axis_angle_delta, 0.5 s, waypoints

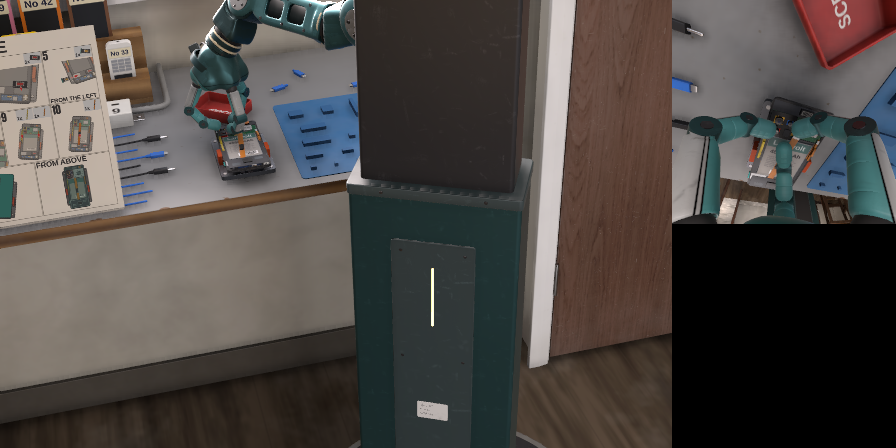R 230 448 33, -1 -4 -100, 30 -95 3, 20, tips 0 -19 136, 16 9 137, -16 9 137. Base. Camera -1395 -237 979, 80 24 -55, 26 -96 -5

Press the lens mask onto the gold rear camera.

position: 0.1 0.6 -0.1; rotation: -0.08 0.07 0.99 31.1; gripper: 2.0; thumb: 0.0 0.0 0.0; index: 0.0 0.0 0.0; middle: 0.0 0.0 0.0
base: 0.0 0.0 0.0
